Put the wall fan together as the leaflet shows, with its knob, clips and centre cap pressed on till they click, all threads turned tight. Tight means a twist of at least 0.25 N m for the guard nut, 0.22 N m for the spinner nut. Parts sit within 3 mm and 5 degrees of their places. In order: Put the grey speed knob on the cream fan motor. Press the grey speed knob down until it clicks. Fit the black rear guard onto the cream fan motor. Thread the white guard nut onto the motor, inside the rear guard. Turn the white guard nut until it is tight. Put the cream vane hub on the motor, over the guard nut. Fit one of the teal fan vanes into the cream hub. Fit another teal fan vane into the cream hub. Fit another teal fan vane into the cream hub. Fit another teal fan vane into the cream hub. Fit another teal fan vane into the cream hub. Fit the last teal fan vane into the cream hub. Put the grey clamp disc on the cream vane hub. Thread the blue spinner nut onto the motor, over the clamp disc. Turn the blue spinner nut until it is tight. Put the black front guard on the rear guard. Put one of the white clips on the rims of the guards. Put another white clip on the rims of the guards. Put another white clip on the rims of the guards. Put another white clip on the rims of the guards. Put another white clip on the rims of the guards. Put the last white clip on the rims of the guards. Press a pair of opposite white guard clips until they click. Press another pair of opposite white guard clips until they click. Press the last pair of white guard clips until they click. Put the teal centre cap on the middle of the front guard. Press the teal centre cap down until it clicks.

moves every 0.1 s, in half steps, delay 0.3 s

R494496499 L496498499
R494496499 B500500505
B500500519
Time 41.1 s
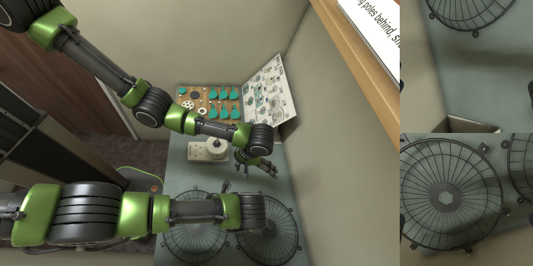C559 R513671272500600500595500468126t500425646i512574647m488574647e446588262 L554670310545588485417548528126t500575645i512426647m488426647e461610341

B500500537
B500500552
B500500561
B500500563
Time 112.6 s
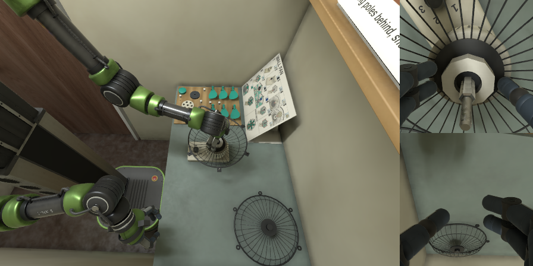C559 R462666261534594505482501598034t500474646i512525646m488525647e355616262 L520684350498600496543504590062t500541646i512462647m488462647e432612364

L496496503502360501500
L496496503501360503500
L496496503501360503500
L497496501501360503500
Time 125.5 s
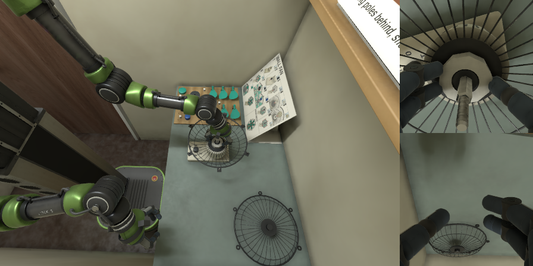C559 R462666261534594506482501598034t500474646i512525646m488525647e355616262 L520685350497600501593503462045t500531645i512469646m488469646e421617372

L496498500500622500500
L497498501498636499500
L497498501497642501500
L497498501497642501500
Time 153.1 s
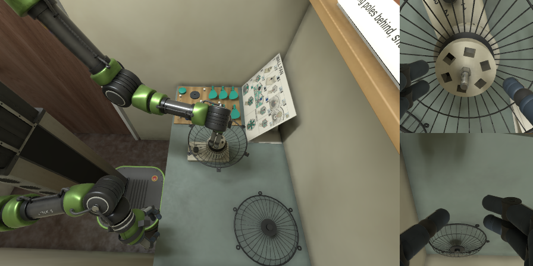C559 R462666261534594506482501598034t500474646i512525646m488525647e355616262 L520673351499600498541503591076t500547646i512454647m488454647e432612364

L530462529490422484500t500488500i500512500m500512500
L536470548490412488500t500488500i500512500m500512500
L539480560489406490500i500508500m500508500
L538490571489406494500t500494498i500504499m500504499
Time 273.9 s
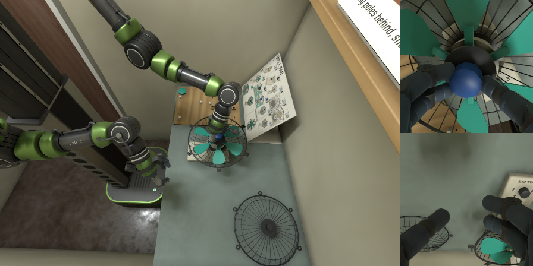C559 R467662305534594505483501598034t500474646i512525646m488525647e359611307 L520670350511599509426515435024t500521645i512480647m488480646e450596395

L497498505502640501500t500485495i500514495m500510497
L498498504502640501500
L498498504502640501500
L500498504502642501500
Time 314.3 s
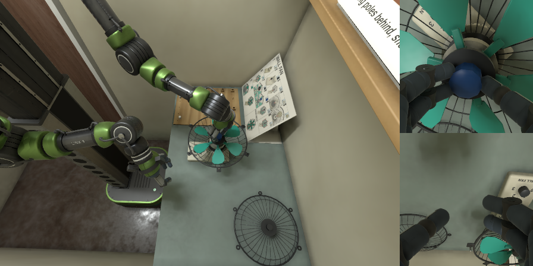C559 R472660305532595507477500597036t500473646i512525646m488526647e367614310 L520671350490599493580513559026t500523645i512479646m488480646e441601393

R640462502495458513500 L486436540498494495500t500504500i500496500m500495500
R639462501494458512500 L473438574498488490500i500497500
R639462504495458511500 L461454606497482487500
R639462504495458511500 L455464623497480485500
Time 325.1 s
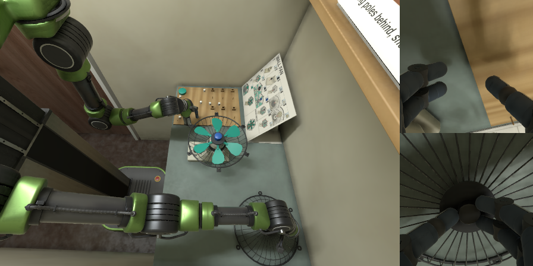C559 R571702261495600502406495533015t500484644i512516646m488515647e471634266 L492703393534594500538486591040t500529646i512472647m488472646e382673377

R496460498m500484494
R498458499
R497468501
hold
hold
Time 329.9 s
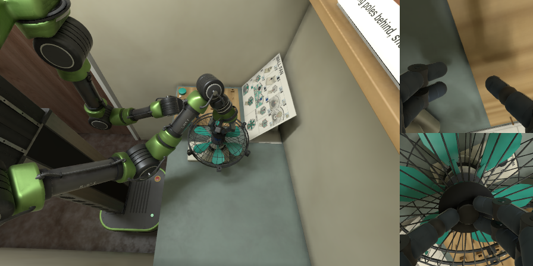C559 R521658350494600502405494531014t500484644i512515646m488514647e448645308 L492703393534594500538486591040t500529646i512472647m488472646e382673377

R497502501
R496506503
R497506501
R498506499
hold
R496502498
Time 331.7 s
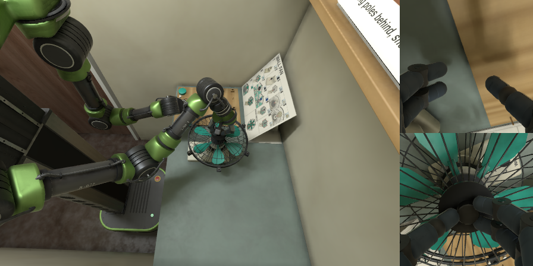C559 R520663350494600502405494531014t500484644i512515646m488514647e447647308 L492703393534594500538486591040t500529646i512472647m488472646e382673377

R499498497
hold
hold
hold
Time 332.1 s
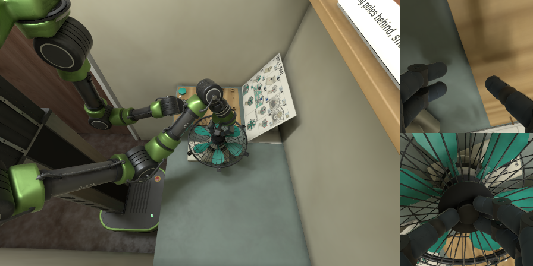C559 R520664350494600502405494531014t500484644i512515646m488514647e446647307 L492703393534594500538486591040t500529646i512472647m488472646e382673377

Rt500510496i500491497m500491496 L505496525499504506500t500494500i500506500m500507501
Rt500501500i500499500m500499500 L510494555497510514500m500510501
Rt500499500i500501500m500501500 L520492589497516523500t500494500i500506500m500505500
R497492496t500498500i500502500m500502500 L525490609496520529500t500494500i500506500m500505500
R496476487499500497500t500497500i500503500m500503500 L527488622497522532500t500497499i500503499m500504499
R491462469500498496500t500495500i500505500m500507500 L529486627497524532500t500491496i500508497m500510497
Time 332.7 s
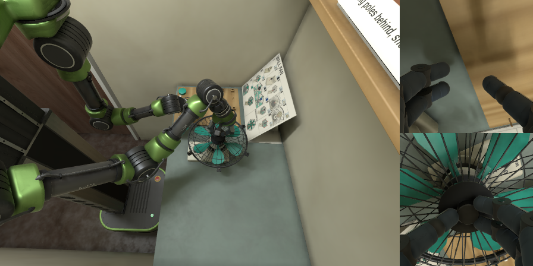C559 R520664350494600502405494531016t500483645i512517647m488515647e447647307 L493703398530595498542489590029t500524646i512477647m488479647e388673376

R486468432499496488500 L527486626499524533500t500497499i500503499m500503499
R479482397500494482500 L527486622500524531500t500493498i500506499m500504499
R476504373499494479500 L522488606501520528500t500491497i500507498m500506498
R474516363500494478500 L516490582502516523500t500503502i500498501m500496501
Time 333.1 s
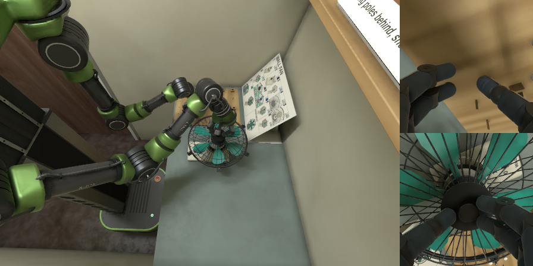C559 R520660348496600502405496531025t500478645i512521647m488520647e446648306 L498701417512599493553499585015t500516644i512483645m488486645e406674380

R475528361500494478500t500499501 L510492550t500507503
R474538363500494478500 L503494524m500494502
R476548364500494478500
R476556368500494478500
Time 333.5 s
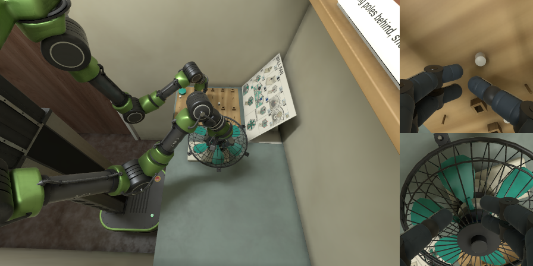C559 R517661328507600502404506527029t500477645i512523647m488523647e437660293 L501700433496600492562509578010t500513644i512486645m488487645e420671388

R479562370500494478500
R482566374499494479500
R483568376501494480500
R483566381500494482500
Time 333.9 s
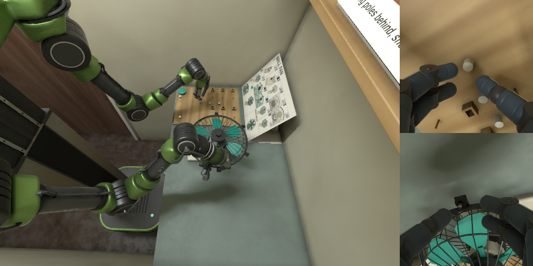C559 R514668307520598503405518524030t500476646i512523647m488523647e421669278 L501700435494600492562510578018t500518645i512483646m488483646e421670389

R484556395502496483500
R487542417502498488500
R491526448
R496512473500500496500
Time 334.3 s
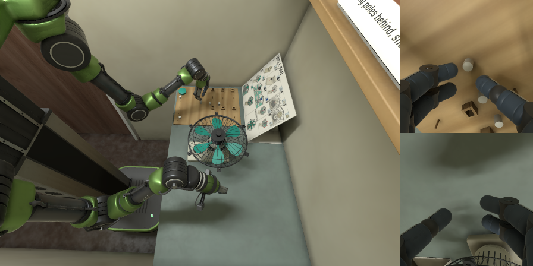C559 R512679287529595505406528521030t500476646i512523647m488523647e404673269 L502700435494600493562509578019t500519645i512483646m488483646e421670389

hold
hold
hold
R496500498
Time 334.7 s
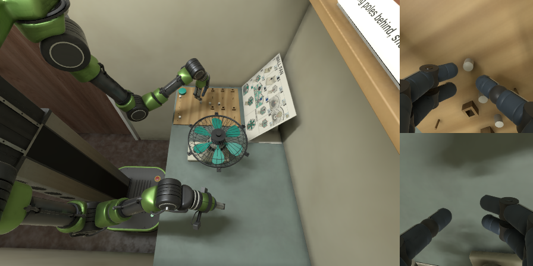C559 R511683279534594506407532521030t500476646i512523647m488523647e399674267 L501700435494600493562509578019t500519645i512483646m488483646e421670389

hold
hold
L499498497
hold
hold
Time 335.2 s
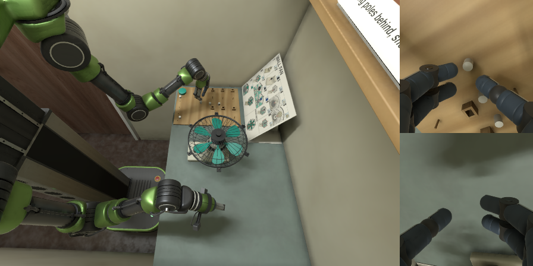C559 R511684279534594505408532521030t500476646i512523647m488523647e399674267 L502700435494600493562509578019t500519645i512483646m488483646e421670389

L498526499
L498552499
L498566499
L498560499
L498540499
hold
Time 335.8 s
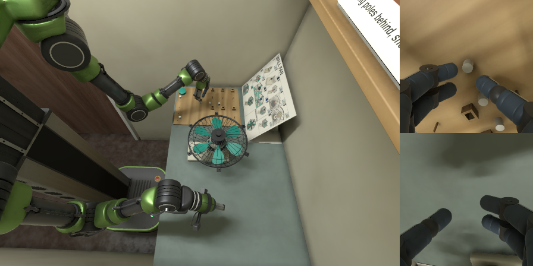C559 R511684279534594505408532521030t500476646i512523647m488523647e399674267 L502704435494600493562509578019t500519645i512483646m488483646e419671388

hold
hold
hold
Lt500495500i500504500m500505500
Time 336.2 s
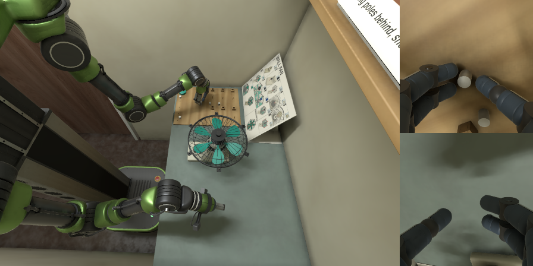C559 R511684279534594505408532521030t500476646i512523647m488523647e399674267 L502711435494600493562509578018t500518645i512483646m488483646e418671387

hold
Lt500495500i500504500m500505500
Lt500495500i500504500m500505500
Lt500495500i500504500m500505500
Lt500495500i500504500m500505500
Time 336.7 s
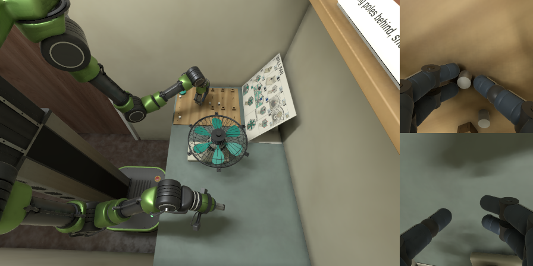C559 R511684279534594505408532521030t500476646i512523647m488523647e399674267 L502711435494600493562509578011t500514645i512486646m488487647e418671387

Lt500501500i500499500m500503500
Lt500497499i500502499m500502499
L499486493500502500500t500497498i500503498
L504462479501502498500t500495499i500504499m500502499
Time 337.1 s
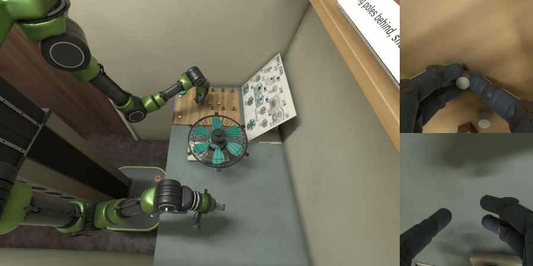C559 R511684279534594505408532521030t500476646i512523647m488523647e399674267 L502711435494600493562509578004t500511646i512488647m488491647e418671387

L509436457502506496500t500496499
L516418434503508495500
L520410413503510495500
L523406404503512495500
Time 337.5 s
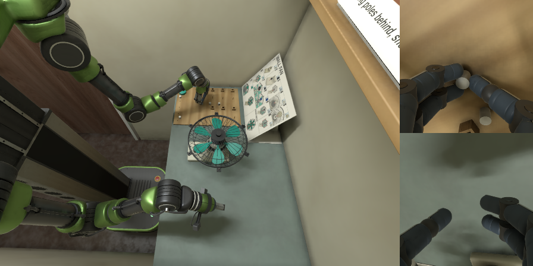C559 R511684279534594505408532521030t500476646i512523647m488523647e399674267 L502708434495600493563509577003t500510646i512488646m488491647e418671387

L523406399501512494500
L526408397500514496500
L526408397499514497500
L526410397498514499500
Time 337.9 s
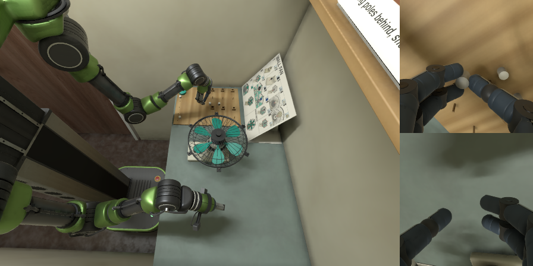C559 R511684279534594505408532521030t500476646i512523647m488523647e399674267 L506694421497600495568505574003t500510646i512488647m488491647e420671384

L525410394497514501500
L526414392497514501500
L528416389498514504500
L529420387498514504500
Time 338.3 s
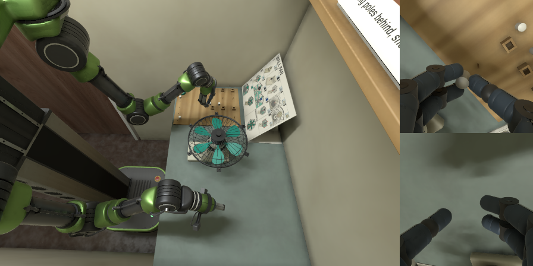C559 R511684279534594505408532521030t500476646i512523647m488523647e399674267 L510680404499600496573504568003t500510646i512488647m488491647e427669382

L528426384497514505500
L526434379497516505500
L525446373499516506500
L522456370500514504500
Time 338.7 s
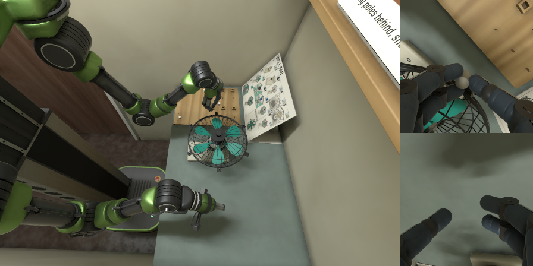C559 R511684279534594505408532521030t500476646i512523647m488523647e399674267 L515666386497600495578505562003t500510646i512488647m488491647e438665377

L520470364500514504500
L519482363499514502500
L515496362499514502500
L512506362499514502500
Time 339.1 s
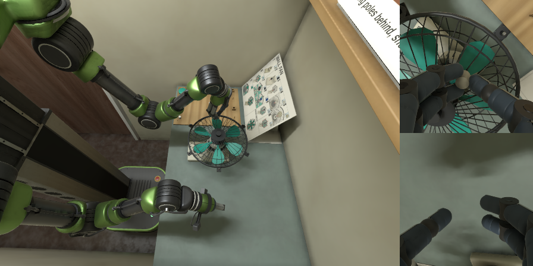C559 R511684279534594505408532521030t500476646i512523647m488523647e399674267 L519658366494600495583508556003t500510646i512488647m488491647e447660368

L511514361499514502500
L506520361500514500500
L500524365498516499500
L492528368498516499500
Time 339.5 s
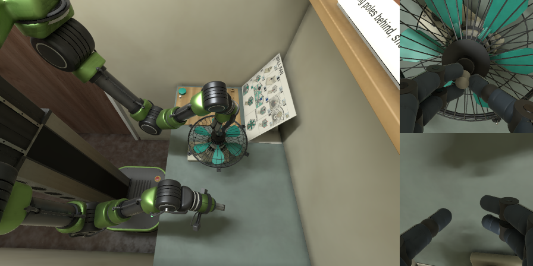C559 R511684279534594505408532521030t500476646i512523647m488523647e398674267 L522658344492600496587509549003t500510646i512488647m488491647e450656358

L485528380498516499500
L483526401498514499500
L483520433498512499500
L488512462
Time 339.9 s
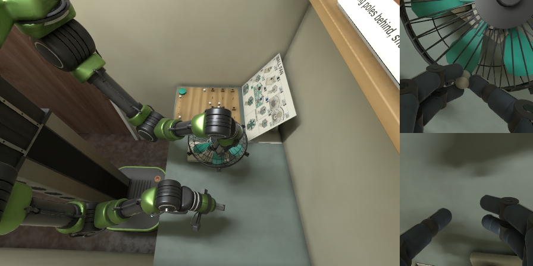C559 R511684279534594505408532521030t500476646i512523647m488523647e398674267 L522662322491600497591509541003t500510646i512488647m488491647e449654349

hold
hold
hold
hold
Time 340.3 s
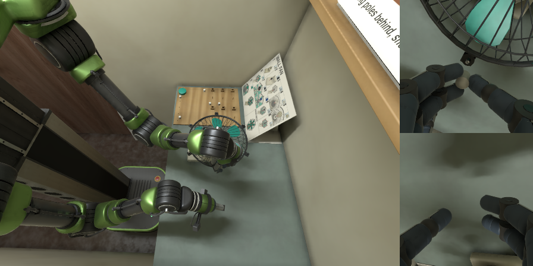C559 R511684278534594506408532521030t500476646i512523647m488523647e398674267 L520665311491600497593509536003t500510646i512488647m488491647e447654346

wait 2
L498500504
L497500505
hold
L498498504
hold
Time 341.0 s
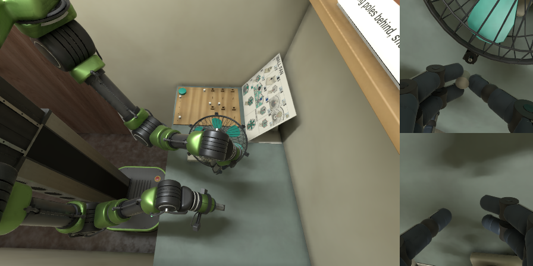C559 R511684279534594506408532521030t500476646i512523647m488523647e398674267 L520665311491600497593509535003t500510646i512488647m488491647e447654346

hold
L499500502
L498504504
L499510506
L498512508
L497512510
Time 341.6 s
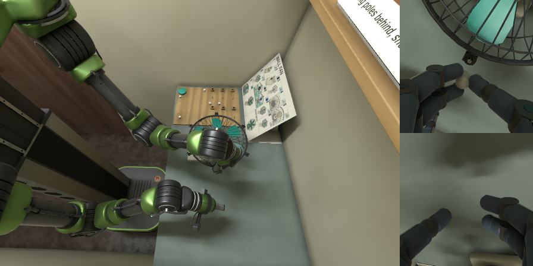C559 R511684279534594506408532521030t500476646i512523647m488523647e398674267 L520665311491600497593509535003t500510646i512488647m488491647e447654346

L497512510
L498512508497500501500
L498512508
L498512508
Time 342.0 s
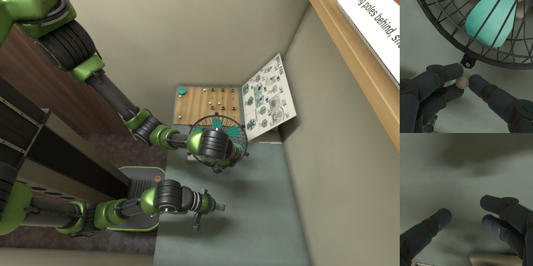C559 R511684279534594506408532521030t500476646i512523647m488523647e398674267 L520667313491600497593509535003t500510646i512488647m488491647e446655347

L497510505
L498508504
L499506502
L497506501
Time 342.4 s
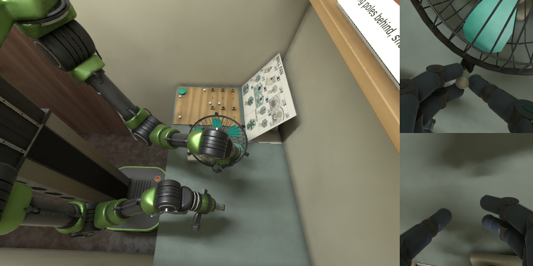C559 R511684279534594506408532521030t500476646i512523647m488523647e398674267 L520669314491599496593510535003t500510646i512488647m488491647e445656348

L497504501
L497504501
hold
L497504501
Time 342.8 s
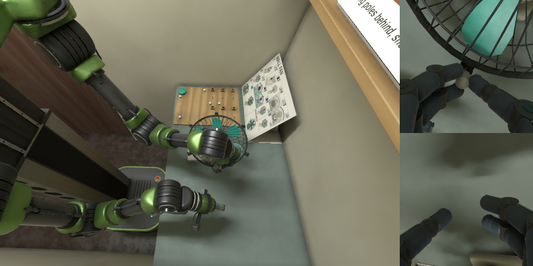C559 R511684279534594506408532521030t500476646i512523647m488523647e398674267 L520671314491599496593510535003t500510646i512488647m488491647e445656349

L497506501
L499508502
L499506502
hold
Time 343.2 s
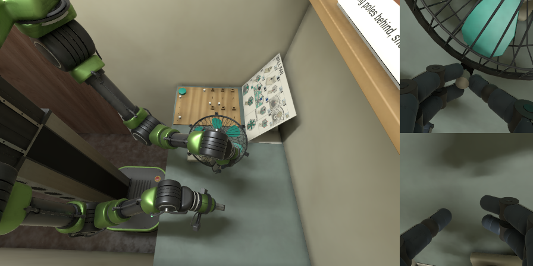C559 R511684279534594506408532521030t500476646i512523647m488523647e398674267 L520672314491599496593510535003t500510646i512488647m488491647e444657349

hold
L497500501
hold
hold
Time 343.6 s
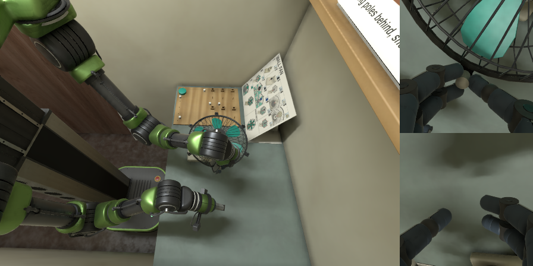C559 R511684279534594506408532521030t500476646i512523647m488523647e398674267 L520673314491599496593510535003t500510646i512488647m488491647e444657349

Lt500497499
Lt500499500i500502500m500501500
Lt500501500i500499500m500499500
Lt500502500i500498500m500498500
Lt500503500i500497500m500497500
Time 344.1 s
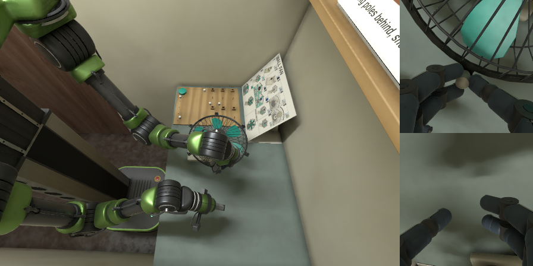C559 R511684279534594506408532521030t500476646i512523647m488523647e398674267 L520673314491599496593510535003t500510646i512488647m488491647e444657349

Lt500504500i500496500m500496500
Li500496500m500496500
Lt500503500i500499500
Li500501500
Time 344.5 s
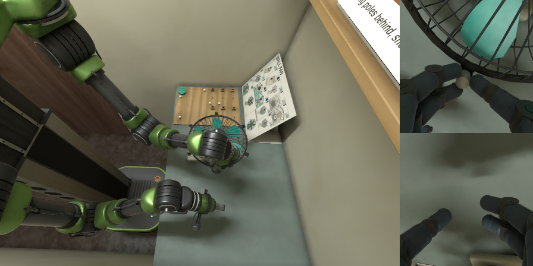C559 R511684279534594506408532521030t500476646i512523647m488523647e398674267 L520673314491599496593510535008t500513646i512486647m488489647e444657349

L499496502
hold
L497484501
L497468501
L497464501
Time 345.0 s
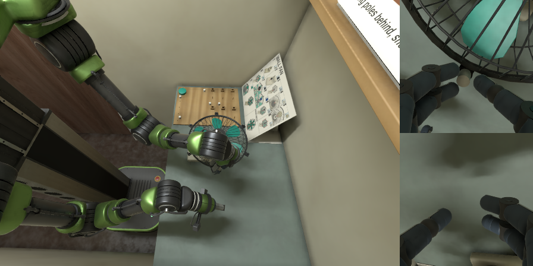C559 R511684279534594506408532521030t500476646i512523647m488523647e398674267 L520673314491599496593510535014t500516646i512485647m488485647e444657349

hold
hold
hold
hold
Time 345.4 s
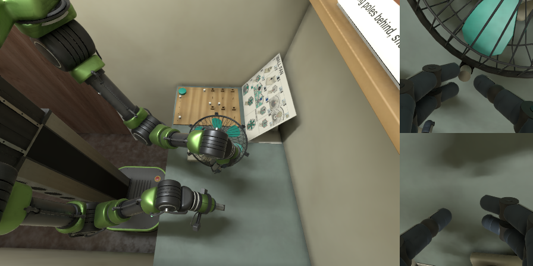C559 R511684279534594506408532521030t500476646i512523647m488523647e398674267 L520669314491599496593510535014t500516646i512485647m488485647e446656348

hold
R499492502 L497492501
R499480502e502482501 L497480501e503482499
R499462502e502464501 L497462501e502464501
R497444501e502448501 L499444502e503448499
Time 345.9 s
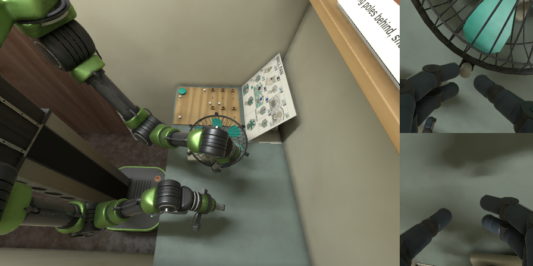C559 R511684279534594505408532521030t500476646i512523647m488523647e399674267 L520668314491599496593510535014t500516646i512485647m488485647e446655348

R497434501e506444501 L497434501e504440497
R497432501e506444501 L497432501e505440498
R499438502e506444501 L497438501e503442499
R499440502e504444500 L499440502e503442499
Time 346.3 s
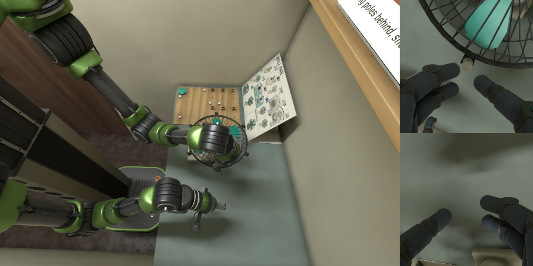C559 R511676279534594506408532521030t500476646i512523647m488523647e399667267 L520660314491599496593510535014t500516646i512485647m488485647e446649348

R499444502e502444501 L499444502e500444500
R497442501e502444501 L499442502e502444501
R497446501e500444500 L497446501e500444500
R497456501e496444500 L497456501e496448503
